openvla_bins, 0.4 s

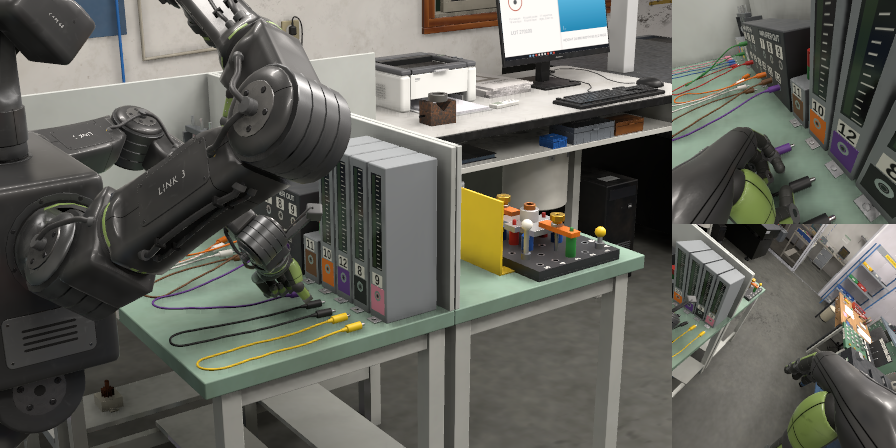R -80 -114 1218, 3 95 31, 85 -18 49, 96, tips 15 -12 123, 21 106 124, 4 106 125, -13 107 122, -28 104 102. L -58 132 1804, 47 74 47, 40 29 -87, 7, tips 17 -31 106, 18 -63 108, 6 -43 74, -10 -40 66, -21 -39 60. Base. Camera 710, -3 -95 -31

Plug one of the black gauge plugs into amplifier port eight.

128 128 128 128 128 128 255 128 128 128 128 128 128 128 128 128 128 128 128 128 128 128 137 144 138 128 128 128 18 128 128 128 128 128 128 128 128 128 128 128 128 128 128 128 128 128 128
